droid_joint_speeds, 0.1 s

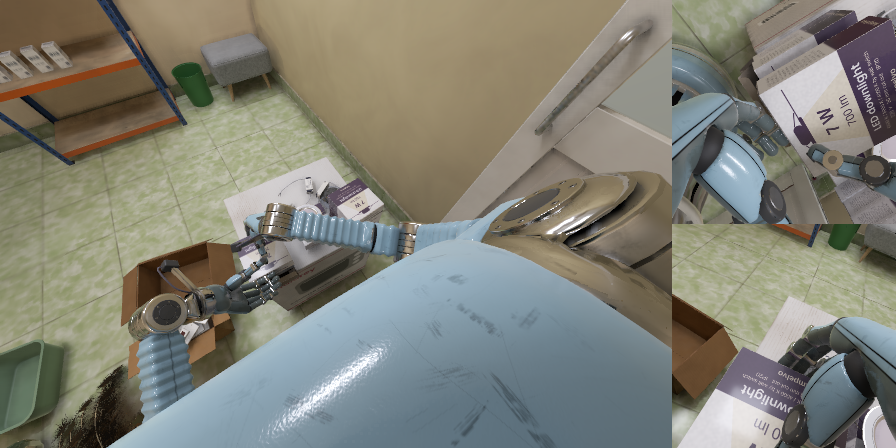R joints 23 20 -43 101 11 -68 63, 460 21 682, -31 32 -90, 95 2 -32, 108, tips 16 23 126, 25 156 127, 7 156 127, -11 156 123, -28 156 103. L joints -3 12 -8 112 49 -85 111, 357 27 716, 14 -99 -1, -2 -1 100, 108, tips 16 -23 126, 24 -156 127, 6 -155 127, -11 -156 122, -28 -156 103. Torso joints 362. Camera 110 -34 1300, 41 -26 -88, -53 -85 0

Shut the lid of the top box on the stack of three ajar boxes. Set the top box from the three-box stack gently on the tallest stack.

[-0.04, 0.43, 0.29, 0.59, 0.41, -0.32, -0.11, 0.00, 0.000, 0.000, 0.000, 0.000, 0.000, 0.000, 0.000, -0.002, 0.010, 0.000, 0.000, 0.000, 0.000, 0.000, 0.000, 0.17, 0.19, -0.57, 0.51, -0.16, 0.09, 0.92, 0.00, 0.000, 0.000, 0.000, 0.000, 0.000, 0.000, 0.000, 0.000, 0.000, 0.000, 0.000, 0.000, 0.000, 0.000, 0.000, 0.000]
